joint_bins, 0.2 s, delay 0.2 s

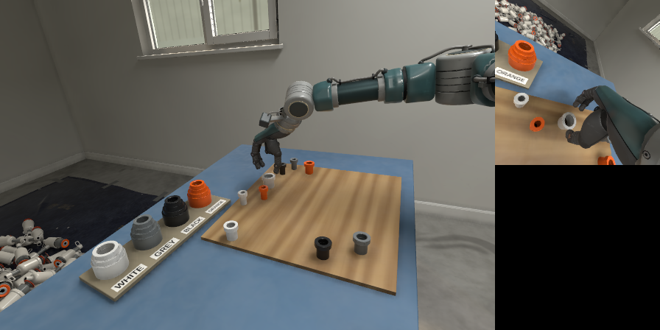R joints 41 86 -48 82 65 -52 39, 507 -604 76, 0 0 -100, 82 -57 0, 47, tips 15 16 124, 24 78 126, 6 78 125, -10 40 66, -21 39 59. Torso joints 636. Base. Camera 376 125 406, 23 -89 -40, -97 -22 -9

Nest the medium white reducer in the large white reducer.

127 128 127 127 128 129 129 126 128 128 128 128 128 128 128 128 128 128 128 128 128 128 128 128 128 128 128
